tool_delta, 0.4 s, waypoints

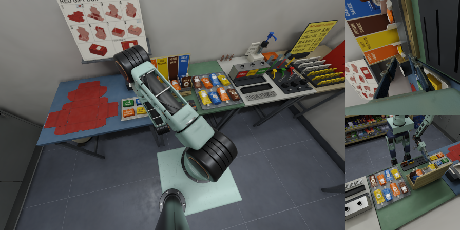R -107 661 512, -19 31 93, 7 95 -30, 41. Base. Camera 756, 0 87 50, 100 0 0

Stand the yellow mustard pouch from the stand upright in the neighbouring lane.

R499500560500500500500 B500500500
